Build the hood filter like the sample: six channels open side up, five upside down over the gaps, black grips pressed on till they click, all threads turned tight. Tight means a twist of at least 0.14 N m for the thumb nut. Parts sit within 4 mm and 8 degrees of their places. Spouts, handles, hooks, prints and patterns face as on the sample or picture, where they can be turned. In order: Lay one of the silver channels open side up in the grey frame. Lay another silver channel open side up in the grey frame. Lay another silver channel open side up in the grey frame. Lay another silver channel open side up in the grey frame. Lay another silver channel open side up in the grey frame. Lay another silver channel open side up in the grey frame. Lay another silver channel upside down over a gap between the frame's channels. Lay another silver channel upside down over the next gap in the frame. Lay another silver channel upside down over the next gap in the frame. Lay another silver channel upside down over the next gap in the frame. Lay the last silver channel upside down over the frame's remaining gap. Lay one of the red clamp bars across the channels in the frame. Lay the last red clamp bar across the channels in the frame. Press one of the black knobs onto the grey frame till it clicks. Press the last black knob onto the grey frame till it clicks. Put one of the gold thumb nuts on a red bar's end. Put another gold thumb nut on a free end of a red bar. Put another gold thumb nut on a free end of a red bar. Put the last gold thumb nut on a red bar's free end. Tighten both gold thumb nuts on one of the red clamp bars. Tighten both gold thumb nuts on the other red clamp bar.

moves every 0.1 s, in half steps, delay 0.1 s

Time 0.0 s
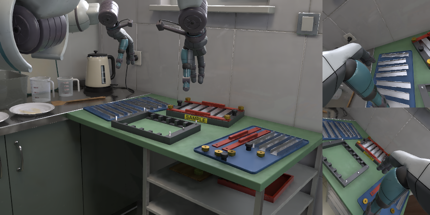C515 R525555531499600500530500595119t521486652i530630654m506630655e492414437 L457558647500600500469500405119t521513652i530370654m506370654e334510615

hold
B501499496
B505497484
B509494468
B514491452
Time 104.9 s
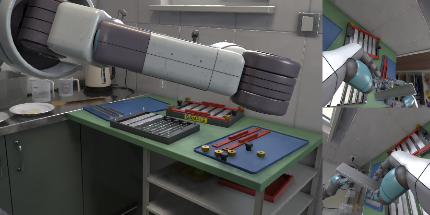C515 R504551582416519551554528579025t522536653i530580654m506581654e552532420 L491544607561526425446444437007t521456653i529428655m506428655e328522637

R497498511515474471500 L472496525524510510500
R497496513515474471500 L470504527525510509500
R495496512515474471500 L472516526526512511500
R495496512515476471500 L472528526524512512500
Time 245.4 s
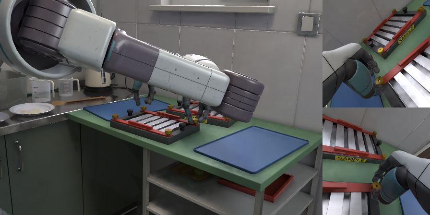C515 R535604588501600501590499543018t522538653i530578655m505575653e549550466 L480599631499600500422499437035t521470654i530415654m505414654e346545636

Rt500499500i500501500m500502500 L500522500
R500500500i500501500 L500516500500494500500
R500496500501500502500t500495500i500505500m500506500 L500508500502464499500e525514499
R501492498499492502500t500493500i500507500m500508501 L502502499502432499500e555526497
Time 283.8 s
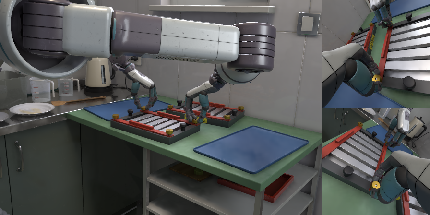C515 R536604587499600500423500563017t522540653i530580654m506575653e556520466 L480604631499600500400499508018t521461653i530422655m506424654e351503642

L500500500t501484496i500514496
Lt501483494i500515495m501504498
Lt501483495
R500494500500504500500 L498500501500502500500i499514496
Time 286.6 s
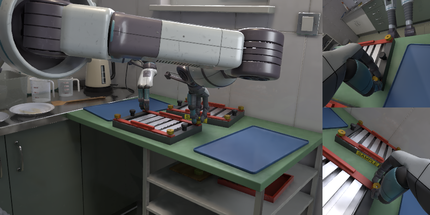C515 R536604587499600500553500585016t524540653i530575654m505578654e557522456 L481604632500600499502501600013t522459652i530432652m506421655e380525640

Rt501517495m501492497
hold
Rt501516495 Lt499487496i500501500
Rt500507498i500496499m500496499 Lt499494498m501505498
Rt501500500i500501500m500501500 Lt500501500i500499500m501500500
Rt500499500 Lm500499500
Ri500501500 Li500499500
Rt500499500i500501500m500501500 L500500500t500500499i500498500m500499500
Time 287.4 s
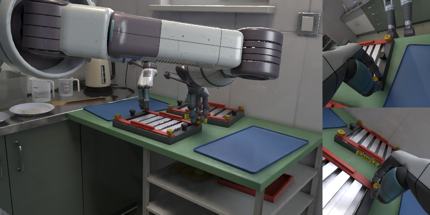C515 R536603587499600500553500585019t524539653i530577654m505580655e557522456 L480604632499600500502500600015t522461653i530431652m506419655e381525640

Rt500498500i500502500m500502500 Lt500501500i500497500m500498500
R498488501t500494500i500506500m500506500 L500486500t500506500i500490501m500494500
R499468498t498493500i500507500 L500468500t500509501i500485502m500493500
R493452491500496500500i500506501m501504500 L494452493500498500500m500496499
R486448481500490500500 L487446483500492500500t500504500m500500499e473470508
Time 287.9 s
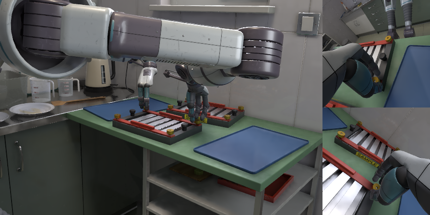C515 R536601587499600500553500585029t524534653i530582654m505585655e557521456 L481601632499600500502500600027t522466653i530422653m506414655e380524640

R471462464500480500500t498498501 L474458466500480500500m500502500
R460480447500468500500e502482441 L459478449500470500500i500499501
R450498433500462500500t499499500i499501500e500486432 L449498437500464500500
R450500431500460500500e498484432 L448500434500460500500
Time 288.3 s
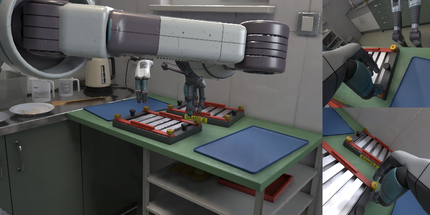C515 R531594581500600500542500591035t522530653i530585655m506586655e557517448 L476594626499600501490499599034t522470653i530415654m506414655e371519642

R448502432498460501500 L448500432498460499500
R450502431499460502500 L448502434498460499500
R448502432499460502500 L448502434498460499500e410492492
R450500431501460502500 L448502434498460501500e416486490
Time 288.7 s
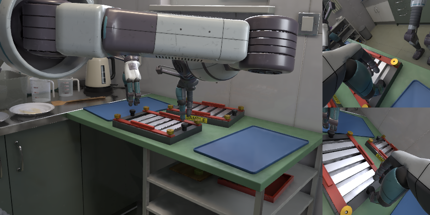C515 R521593567500600500515500599036t521530653i529586655m506586655e557515435 L466593612499600501463499593034t522470653i530415655m506414655e352518642

R453504434501464502500 L451504437498464499500e424488488
R457514442498468501500 L455514442498468499500
R470518461498476501500 L468520459498476499500
R484522482 L482524480
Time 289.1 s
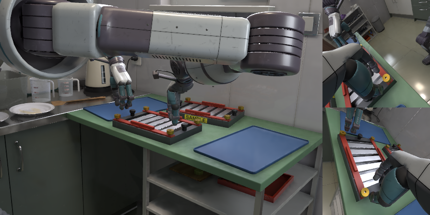C515 R511594554501600501490499600036t521530653i529586655m506586655e555514423 L456594599499600501441499581034t522470653i530415655m506414655e337516639

R498518494 L495518497500496500500
R502510499499500502500 L502510501
L502502499
R500498500
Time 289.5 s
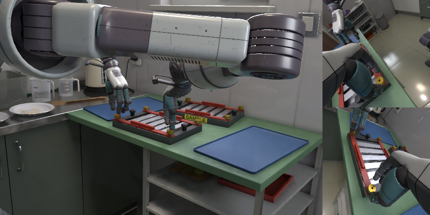C515 R509597551500600500485500599036t521530653i529586655m506586655e555515422 L454598597499600500436499577034t522470653i530415655m506414655e334517639

hold
R498500501
R498508501 L502506499
R498514501 L501512498
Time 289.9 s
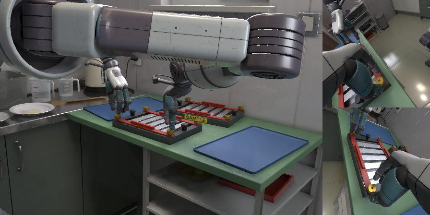C515 R509597551500600500485500599036t521530653i529586655m506586655e555515422 L454598597499600500436499577034t522470653i530415655m506414655e334517639

R500522500 L501520498
R500524500e502504506 L500522500
R500520500 L500522500
R500512500500492500500 L498514501500492500500
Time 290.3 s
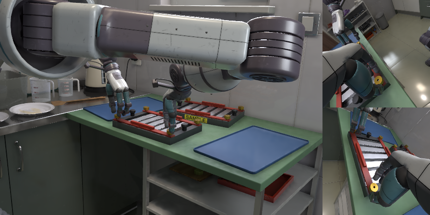C515 R509601551499600500485500599036t521530653i529586655m506586655e555516422 L454601596499600500436499577034t522470653i530415655m506414655e334519639

R498506501500472500500 L500506500500472500500
R500502500500454500500e506470521 L499502498500450500500e466488491
R501500502500444500500 L499500498499440498500
R502500501500442500500 L499498498499438498500
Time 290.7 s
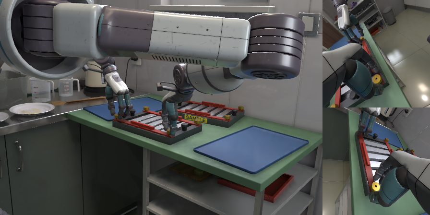C515 R509603551500600500468500595036t521530653i529586655m506586655e555514425 L454603596498600500424499565034t522470653i530415655m506414655e331519638

R501502502500442500500 L498502499500438500500
R501498502500442500500 L499500498500438500500
R501498502498440501500 L499500498501438498500
R501500502498438501500 L499498498501434498500
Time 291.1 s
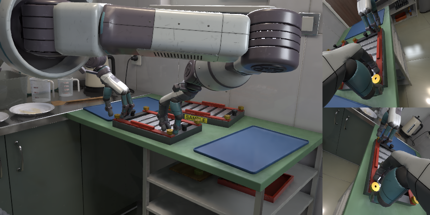C515 R509603551500600501434500575036t521530653i529586655m506586655e556513430 L454604596498600500404498527034t522470653i530415655m506414655e325519636

R499500502498436501500 L499500498502432499500
R498502501498434501500e505514561 L502500499502428499500
R501502502498426501500 L502500499502420499500
R501500502498418501500e502510582 L502498499502414499500
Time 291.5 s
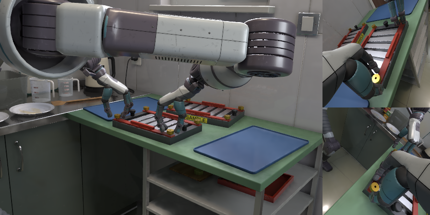C515 R509603551500600501408500539036t521530653i529586655m506586655e557517440 L454603596499600499402499481034t522470653i530415655m506414655e324524635

R501500502498410499500e500504596 L502498499502406499500e580548513
R499500502498404499500 L504500499502398499500
R499500502498400499500e491496608 L504500499502392501500e632562511
R499502502498398499500 L502502499502390501500
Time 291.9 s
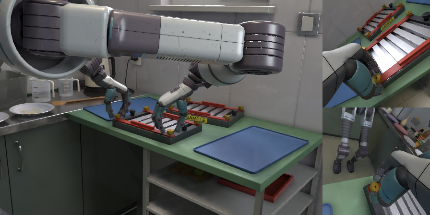C515 R509603552499600501402499480036t521530653i529586655m506586655e557519457 L454603596500600499433499426034t522470653i530415655m506414655e338534637

R501500502499414496500e486488585 L502500499503408503500e619558496
R500500500499436496500 L499500498503432503500e590540494
R499498498499452496500 L501498498503450503500e578494503
R498500499498458499500 L501500498503456503500e578448513
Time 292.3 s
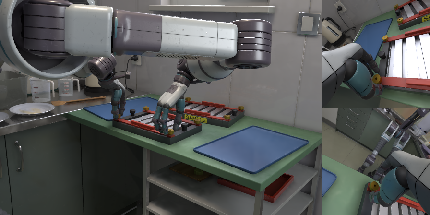C515 R509603552499600501430500429036t521530653i529586655m506586655e555517473 L455603596501600499490499400034t522470653i530415655m506414655e359545637

R500500500498460499500 L502498499501458504500e580418517
R502500499499472498500 L501498502501470504500e557436511
hold
R500498500499498498500 L498498501501496502500
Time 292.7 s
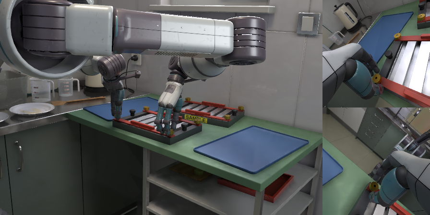C515 R509603552499600500451499413036t521530653i529586655m506586655e553516479 L455603596501600500518500402034t522470653i530415655m506414655e372534639

hold
L500500500
hold
hold
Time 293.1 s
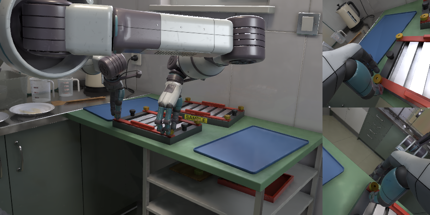C515 R508603552500600500452500412036t521530653i529586655m506586655e553516479 L454603596500600501519501402034t522470653i530415655m506414655e373533639

R500502500
L500500500
R500502500
hold
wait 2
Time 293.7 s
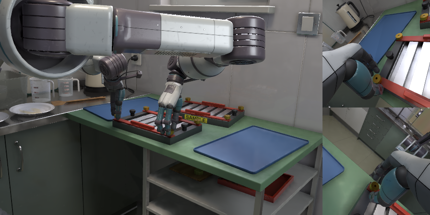C515 R509603552500600500452500412036t521530653i529586655m506586655e553516479 L455603596500600501519501402034t522470653i530415655m506414655e373533639

Rt500502500i500497500m500497500 L502500501t500499501i500504500m500503500e505488503
R502500499t500506500i500494500m500495500 Lt500495501i500506500m500505500e507484502
Rt500509500m500495500 L501500502t500492500i500506500m500505500
Rt500504500i500494500m500495500 Lt500494500i500506500m500505500
Rt500503500i500494500m500495500 Lt500495500i500505500m500505500
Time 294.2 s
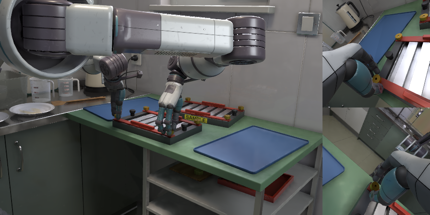C515 R509603552500600500452500412026t522535653i529581655m506582655e553516479 L455603596500600501519501402026t522466654i530420655m506419655e374531640

Rt500499500i500499500m500499500 L500500500t500496499i500504499m500502499
Rt501511497i500493497m500498498 Lt501485495i499511496m500504498
R501502502500508500500t502523493i500486495m500495497 L500500500500508500500t502475491i499517494m500506497
R501502502500544500500t503529490i500481493m500492496 L500500500500544500500t502478493i499515495m500505498e465470508
